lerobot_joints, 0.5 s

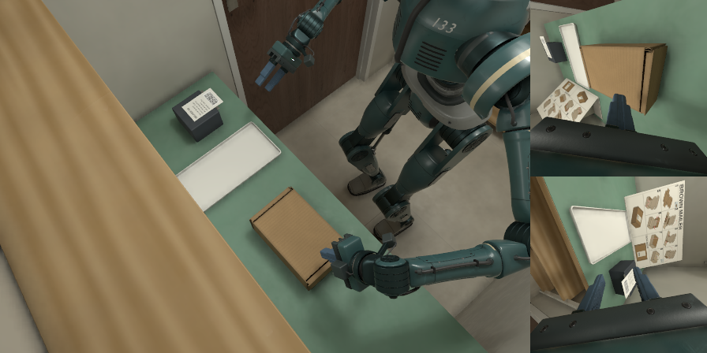R joints -13 48 -13 136 13 -49 124, 430 -226 151, 84 23 -50, 48 13 87, 50. L joints 27 59 -23 93 93 -70 15, 502 311 150, 32 -58 -75, 5 80 -60, 0. Torso joints 439. Base. Camera 642 502 1060, -9 -44 -90, -91 40 -10
{"right_j1.pos": -12.5, "right_j2.pos": 47.6, "right_j3.pos": -12.5, "right_j4.pos": 136.4, "right_j5.pos": 12.9, "right_j6.pos": -49.5, "right_j7.pos": 123.7, "right_grip.pos": 46, "left_j1.pos": 27.0, "left_j2.pos": 58.5, "left_j3.pos": -23.2, "left_j4.pos": 92.9, "left_j5.pos": 93.4, "left_j6.pos": -70.0, "left_j7.pos": 14.6, "left_grip.pos": 0, "t1.pos": 439.3, "forward.pos": 0.0, "left.pos": 0.0, "turn_left.pos": 0.0}

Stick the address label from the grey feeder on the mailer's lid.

{"right_j1.pos": -20.7, "right_j2.pos": 66.3, "right_j3.pos": 0.5, "right_j4.pos": 123.5, "right_j5.pos": 32.2, "right_j6.pos": -28.7, "right_j7.pos": 121.8, "right_grip.pos": 46, "left_j1.pos": 26.0, "left_j2.pos": 60.1, "left_j3.pos": -21.1, "left_j4.pos": 87.2, "left_j5.pos": 96.9, "left_j6.pos": -72.0, "left_j7.pos": 7.2, "left_grip.pos": 0, "t1.pos": 439.7, "forward.pos": 0.0, "left.pos": 0.0, "turn_left.pos": 0.0}
